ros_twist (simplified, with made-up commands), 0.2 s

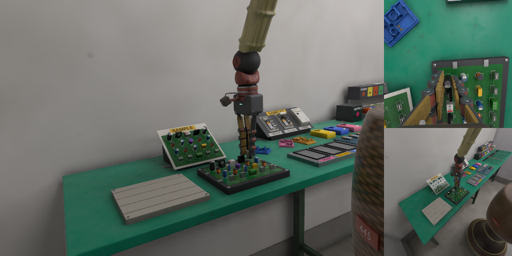R 324 -444 857, 0 0 -100, -48 88 0, 15. Base. Camera 438 401 1111, 8 -98 -20, -100 -6 -7

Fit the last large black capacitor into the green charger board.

twist: {linear: {x: -0.004, y: 0.001, z: -0.015}, angular: {x: 0.00, y: 0.00, z: 0.00}}
gripper: {position: 0.010}
cmd_vel: {linear: {x: 0.000, y: 0.000}, angular: {z: 0.00}}
